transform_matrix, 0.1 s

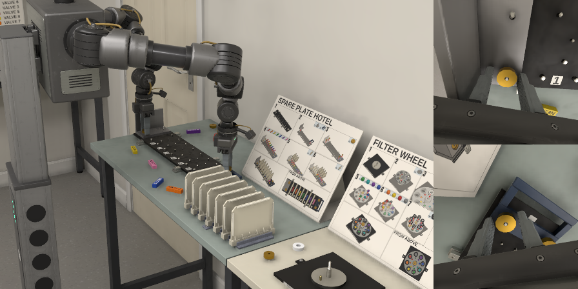R 516 -206 42, 0 0 -100, -59 -81 0, 38. L 371 256 42, 0 0 -100, -2 -100 0, 38. Base. Camera -341 -2093 947, 37 85 -37, 92 -40 0
right matrix: 0.807 -0.591 0.000 0.516 -0.591 -0.807 -0.001 -0.206 0.001 0.001 -1.000 0.042; gripper: 0.038
left matrix: 1.000 -0.022 -0.003 0.371 -0.022 -1.000 0.000 0.256 -0.003 0.001 -1.000 0.042; gripper: 0.038
base: 0.000 0.000 0.000

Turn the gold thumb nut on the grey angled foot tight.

right matrix: 0.994 -0.111 -0.001 0.516 -0.111 -0.994 -0.001 -0.206 -0.001 0.001 -1.000 0.042
left matrix: 0.875 0.485 0.000 0.370 0.485 -0.875 0.006 0.256 0.003 -0.006 -1.000 0.042
